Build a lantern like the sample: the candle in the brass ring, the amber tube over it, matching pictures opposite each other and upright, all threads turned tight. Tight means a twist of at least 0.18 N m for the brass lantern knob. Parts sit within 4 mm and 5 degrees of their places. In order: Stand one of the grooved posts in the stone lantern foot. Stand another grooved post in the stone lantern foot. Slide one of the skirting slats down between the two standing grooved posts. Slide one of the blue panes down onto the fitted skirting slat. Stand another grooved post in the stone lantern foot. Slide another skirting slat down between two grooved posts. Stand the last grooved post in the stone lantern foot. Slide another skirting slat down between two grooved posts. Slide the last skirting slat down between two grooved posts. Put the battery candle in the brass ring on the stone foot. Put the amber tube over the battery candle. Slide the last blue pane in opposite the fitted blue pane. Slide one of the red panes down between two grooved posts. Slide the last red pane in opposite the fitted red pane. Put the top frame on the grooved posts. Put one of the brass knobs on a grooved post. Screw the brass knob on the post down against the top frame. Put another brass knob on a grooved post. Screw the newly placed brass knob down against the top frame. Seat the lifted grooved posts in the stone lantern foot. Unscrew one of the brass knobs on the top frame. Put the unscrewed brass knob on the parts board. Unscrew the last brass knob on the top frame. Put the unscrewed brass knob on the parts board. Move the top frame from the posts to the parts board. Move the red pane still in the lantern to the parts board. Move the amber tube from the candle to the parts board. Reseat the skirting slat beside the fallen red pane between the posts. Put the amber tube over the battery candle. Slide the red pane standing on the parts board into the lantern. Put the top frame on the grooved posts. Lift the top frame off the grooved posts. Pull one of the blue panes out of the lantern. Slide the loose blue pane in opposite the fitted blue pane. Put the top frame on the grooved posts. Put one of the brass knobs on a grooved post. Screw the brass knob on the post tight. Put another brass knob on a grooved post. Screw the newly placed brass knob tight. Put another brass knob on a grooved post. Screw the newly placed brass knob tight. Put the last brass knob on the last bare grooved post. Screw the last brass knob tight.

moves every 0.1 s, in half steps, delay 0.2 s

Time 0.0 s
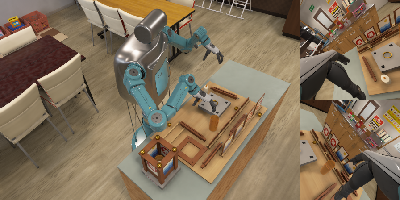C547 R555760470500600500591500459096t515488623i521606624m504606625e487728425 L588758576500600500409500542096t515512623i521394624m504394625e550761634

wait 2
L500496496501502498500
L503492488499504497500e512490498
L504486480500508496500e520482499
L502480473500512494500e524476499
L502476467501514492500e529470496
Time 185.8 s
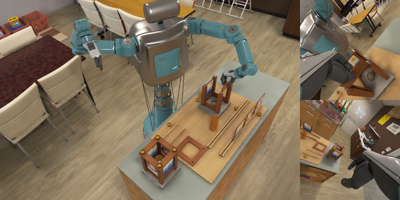C547 R413688495500600500541499409021t515522624i515571626m507543574e372693554 L599760514491600499562505422000t515462624i521446625m504448625e611699560

hold
L500502500
L500504500
L500508500
L500510500
hold
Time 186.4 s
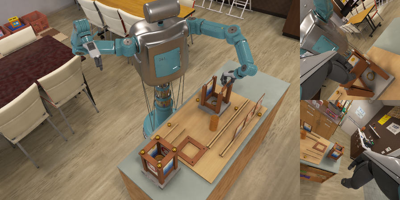C547 R413688495500600500541499409021t515522624i515571626m507543574e372693554 L599761514491600499562505422000t515462624i521446625m504448625e611699560

L500502500
hold
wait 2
L500532500
L500564500
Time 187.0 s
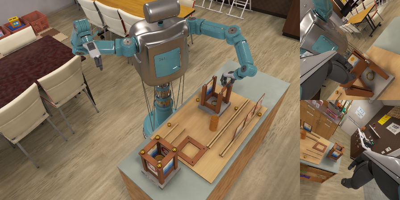C547 R413688495500600500541499409021t515522624i515571626m507543574e372693554 L599762514491600499562505422000t515462624i521446625m504448625e611700560

L500582500e492542488
L500584500e488540487
L497586501e485546488
L500586500e481552488
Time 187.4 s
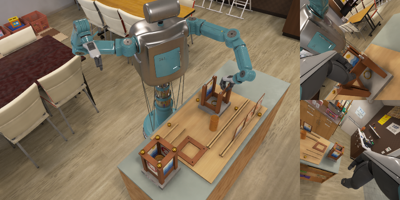C547 R413688495500600500541499409021t515522624i515571626m507543574e372693554 L599773514491600500562505422000t515462624i521446625m504448625e610706559

L500586500e475554486
L500586500500498500500e468556483
L500574500
L500560500
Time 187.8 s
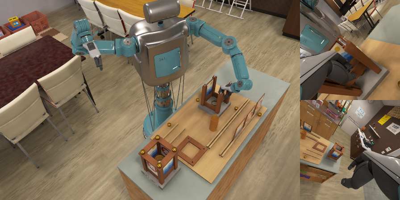C547 R413688495500600500541499409021t515522624i515571626m507543574e372693554 L599791514491600500562506422000t515462624i521446625m504448625e606717555

L500546500
L500536500
L501520498
hold
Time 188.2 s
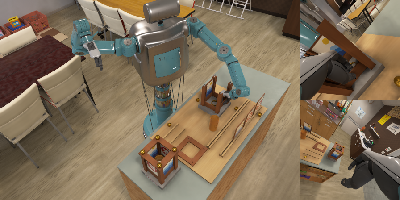C547 R413688495500600500541499409021t515522624i515571626m507543574e372693554 L599805515490600500563506422000t515462624i521446625m504448625e599728553

hold
hold
Lt499492497i500505498m500505497
Lt500497499i500502499m500502499
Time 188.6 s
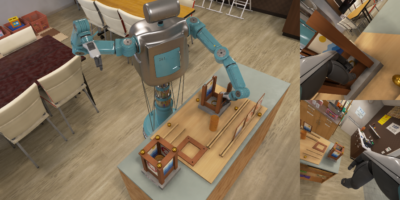C547 R413688495500600500541499409021t515522624i515571626m507543574e372693554 L599807514491600500563506422000t515461624i521446625m504448625e596730552

Lt500501500i500499500m500499500
Lt500501500i500499500m500498500
Lt500502500i500498500m500498500
Lt500502500i500498500m500498500
Lt500506500i500494500m500493500
Lt500507500i500493500m500491500
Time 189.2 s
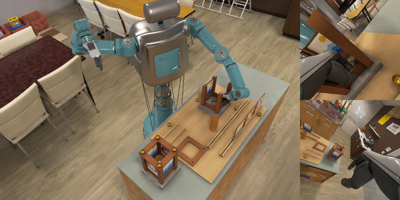C547 R413688495500600500541499409021t515522624i515571626m507543574e372693554 L599807514491600499563505422004t515464624i521444625m504446625e596730552

Lt500505500m500492500
hold
hold
hold
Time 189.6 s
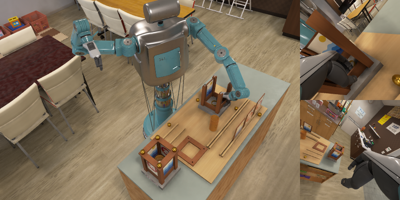C547 R413688495500600500541499409021t515522624i515571626m507543574e372693554 L599807514491600500563505422018t515470624i521437625m504437625e596730552

L500468500t500503500i500497500m500497500
L500432500500498500500t500509500i500491500m500492500
L500406500498490499500t500514500i500486500m500486500e566418530
L499396502498482499500t500514500i500486500m500487500e560418534
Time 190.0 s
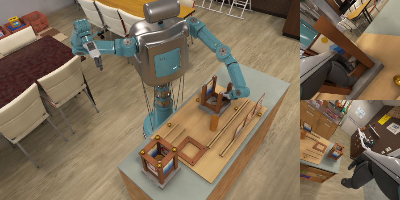C547 R413688495500600500541499409021t515522624i515571626m507543574e372693554 L599803514491600499563505422022t515472624i521435625m504434625e598728552

L499388502498478499500e552424538
L499388504499478502500e540430539
L494392515499476502500
L488398530498472499500
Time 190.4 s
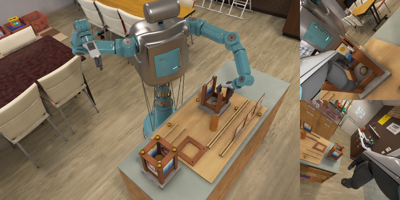C547 R413688495501600500541499409021t515522624i515571626m507543574e372693554 L599780514492600497572503431051t515486624i522420625m504420625e611711560

L480414552498470499500
Re500500500 L468434576497470501500e552454604
L460460592497472501500e545470614
L456480601499474502500e537490613
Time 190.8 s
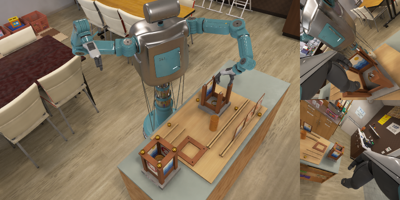C547 R413688495501600500541499409021t515522624i515571626m507543574e372693554 L596760522494600493585502447053t515487624i522420625m504420625e621698574

L455494603499476502500e529506612
L457500604499476502500e519512611
L456502605499476502500
L461510601500478500500
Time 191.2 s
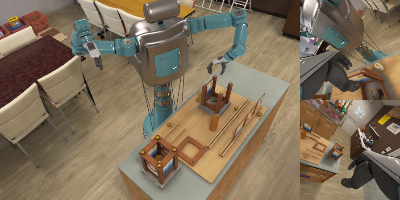C547 R413688495501600500541499409021t515522624i515571626m507543574e372693554 L587756543496599490594500465053t515487624i522419625m504420625e630694599

L472546571500476500500
L485586537499474502500
L494608515499476502500
L500610504498478499500
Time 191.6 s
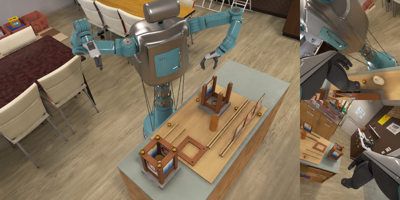C547 R413688495501600500541499409021t515522624i515571626m507543574e372693554 L580763561498599488598500483053t515487624i522419625m504420625e631701621

L502606501498480499500e500528494
L500598500498484499500e501534487
L500586500498490499500
L500568500498494499500
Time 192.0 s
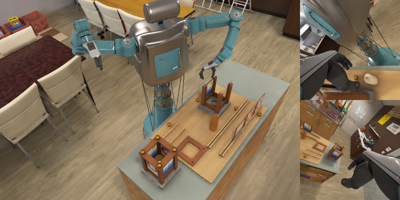C547 R413688495500600500541499409021t515522624i515571626m507543574e372693554 L579786562499599487600500498053t515487624i522419625m504420625e631708623

L500538500
hold
hold
hold
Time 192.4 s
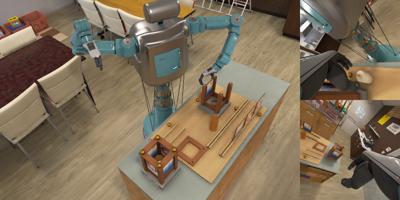C547 R413688495500600500541499409021t515522624i515571626m507543574e372693554 L579798562500599487600500502053t515487624i522419625m504420625e631713619

L500500500
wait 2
L500524500
L500548500
L500560500
L500554500
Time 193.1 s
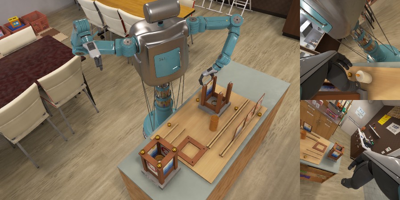C547 R413688495500600500541499409021t515522624i515571626m507543574e372693554 L579799562500599486600500502053t515487624i522419625m504420625e631713619

L500532500
L500510500
hold
L500500500t500497500i500503500m500503500
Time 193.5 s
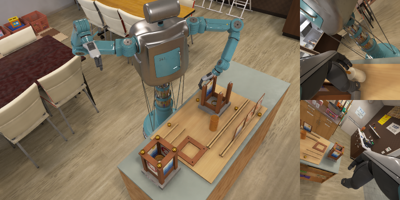C547 R413688495500600500541499409021t515522624i515571626m507543574e372693554 L579810562500599487600500502053t515487624i522419625m504420625e631717613

Lt500494500i500505500m500505500
Lm500505500
Lt500495500i500505500m500505500
Li500505500m500505500
Lt500497500m500505500
